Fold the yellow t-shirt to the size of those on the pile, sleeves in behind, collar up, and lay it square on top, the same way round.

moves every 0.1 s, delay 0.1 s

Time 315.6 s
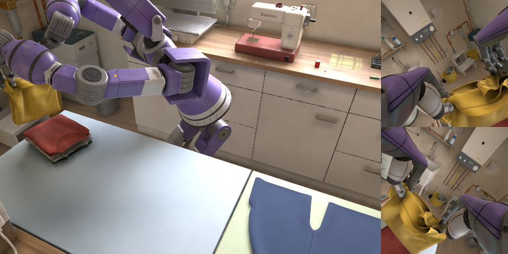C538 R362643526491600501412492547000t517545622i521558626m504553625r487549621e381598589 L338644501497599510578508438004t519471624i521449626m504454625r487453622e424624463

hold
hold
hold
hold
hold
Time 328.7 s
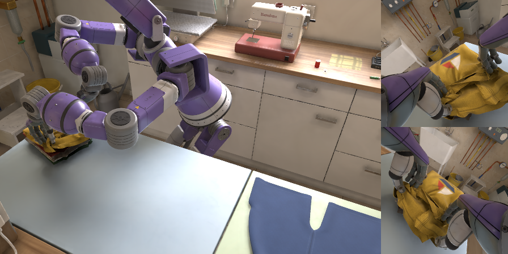C538 R397688500511598485412517545039t515520624i521573626m504574625r487573622e379618559 L371687475517598493576482438026t516470624i521428625m504431625r488433621e448645436

R501501499499499501500 L504500498501501500500
R501501498 L506501497t500501500
R501502497 L506501497501501500500
R501502496500500501500 L506500496501500500500t500501501
R502501496 L507500496501500500500
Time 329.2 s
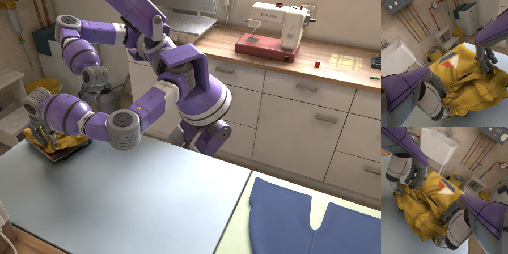C538 R397688500511598484412517544039t515520624i521573626m504574625r487573622e379618559 L374688474517598494576483437028t515472624i521426625m504431625r488433621e451646435

R503501496500499501500 L508501495501500500500
R504501496 L508501495501501500500
R504502496500500501500 L508501494501501501500
R505501495501500502500i500500499 L509502494501500501500
R506501494 L510502492502500501500
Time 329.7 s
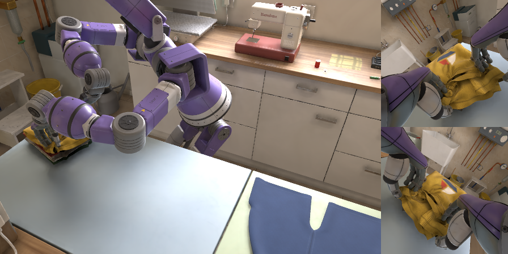C538 R398689497509598484411515543039t515520624i521573626m504574625r487573622e381619556 L377688472516599496575485436029t515472624i521426625m504431625r488433621e455646432

R507501493501500501500m500499501 L510501492502500501500
R507501494501500501500 L509501492501500501500t500506500i500502501m500498501r500495500
R508500494 L509501492500500501500t500508500i500501501m500496501r500493500
R510497493 L510499492
R511495492m500500499e505502491 L510496491t500503500i500499500m500498500
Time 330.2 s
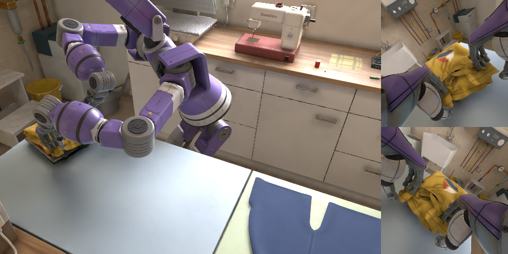C538 R402689494507599486411512543039t515520624i521573625m504573626r487573622e383619550 L382689468514599498576488436034t515477625i521427626m504429626r488429621e462648430

R509493494e504502493 L508493492
R505492497e502500497 L504492495
R502489499499500499500e501493502 L500490498499500499500
R500488500498501498500e500488506 L499488499499499498500
R500487501498501497500 L498487500498499497500
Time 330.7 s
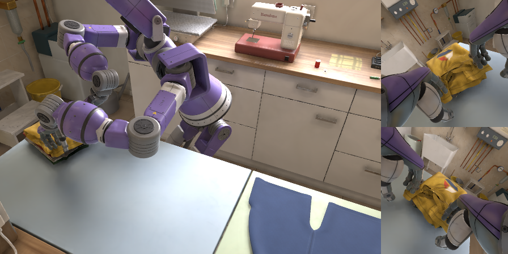C538 R406685492507599486411513543038t515520624i521573625m504573625r487573622e385618548 L386685464514599497576487436038t515480625i521426626m504427626r488426621e465646428

R500486501498500497500 L498486500497499496500
R499485502498500496500 L498486501497500496500
R500486502497501496500 L497486502497500496500e489488504
R500487502497501496500 L497487501497499497500e489488504
R500488501498501497500 L497488501497499497500e490490504
